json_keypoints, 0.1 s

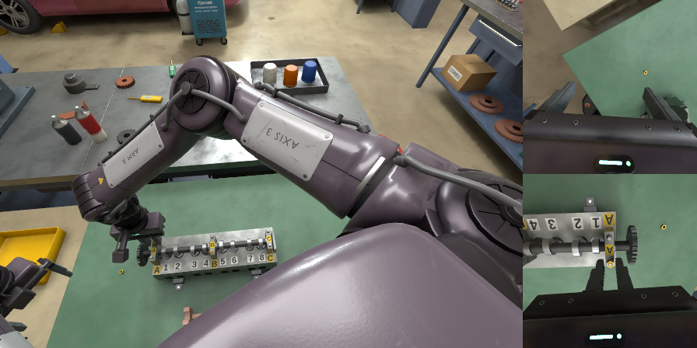R 486 60 141, 0 0 -100, 45 89 0, 17. L 480 306 182, 0 0 -100, 50 -87 0, 110. Base. Head -36 54. Camera 116 -41 792, 47 -35 -81, -59 -81 0
{"right": {"points": [485.8, 59.9, 261.1, 477.3, 43.4, 141.1, 494.1, 76.8, 141.1]}, "left": {"points": [479.8, 306.7, 301.6, 511.8, 249.8, 181.8, 447.3, 362.6, 181.5]}, "base": [0.0, 0.0, 0.000], "head": [-0.628, 0.942]}

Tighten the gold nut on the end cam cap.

{"right": {"points": [485.7, 59.8, 260.9, 480.8, 50.9, 140.9, 490.1, 69.1, 140.9]}, "left": {"points": [479.6, 307.0, 301.7, 511.7, 250.1, 181.9, 447.1, 362.9, 181.5]}, "base": [-0.1, -0.2, 0.000]}
